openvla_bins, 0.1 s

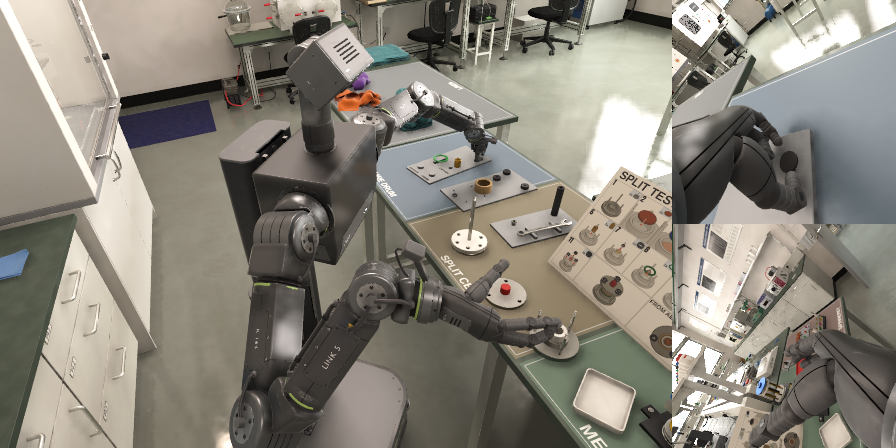R 253 93 579, 91 -34 25, 42 72 -56, 81, tips 13 -10 103, 18 89 104, 3 90 105, -11 90 102, -24 88 86. L 546 -247 1651, 8 79 60, -55 54 -64, 21, tips 14 -16 91, 14 -63 92, 5 -37 63, -8 -34 56, -18 -33 51. Base. Camera 852, -8 -79 -60

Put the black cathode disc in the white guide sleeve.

128 128 128 128 128 128 255 128 128 128 128 128 128 128 128 128 128 128 128 128 128 128 128 129 127 128 128 128 67 128 128 128 128 128 128 128 128 128 128 128 128 128 128 128 128 128 128
